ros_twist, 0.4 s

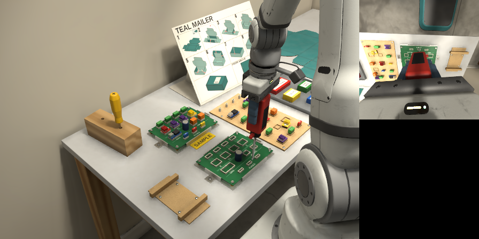R 354 -227 192, 0 1 -100, -12 99 1, 42. Base. Camera -37 409 715, 59 -55 -59, -70 -71 -4

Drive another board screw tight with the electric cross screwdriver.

twist: {linear: {x: 0.000, y: -0.172, z: -0.003}, angular: {x: -0.01, y: 0.00, z: 0.00}}
gripper: {position: 0.032}
cmd_vel: {linear: {x: 0.000, y: 0.000}, angular: {z: 0.000}}
